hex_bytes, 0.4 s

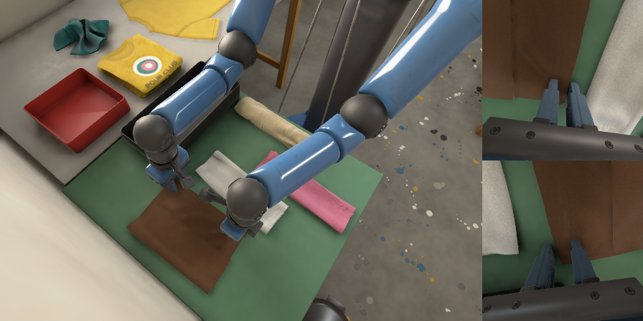R -164 690 295, 3 100 -5, -60 -2 -80, 27. L 1 689 174, -7 100 2, 60 2 80, 17. Base. Camera 1503, 1 88 47, 100 -1 0

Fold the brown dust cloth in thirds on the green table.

7F78398017F9811801CC57F67D67FE7FF7F5801E57800800800
